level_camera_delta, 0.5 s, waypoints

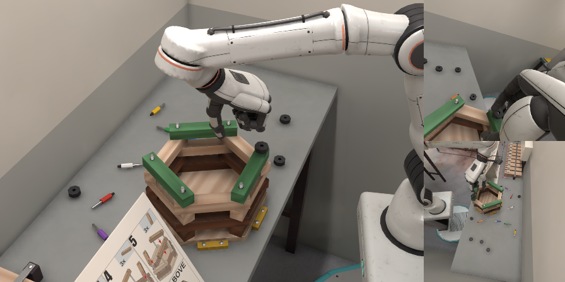R 52 741 904, -5 99 12, 92 0 39, 26, tips 21 34 177, 22 100 178, 9 62 105, -14 57 93, -30 55 84. Base. Camera 969, 0 65 76, 100 0 0

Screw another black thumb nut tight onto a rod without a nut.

R358512504518422517501t500500500i500499500m500500500r500500500l500500500 B500500500
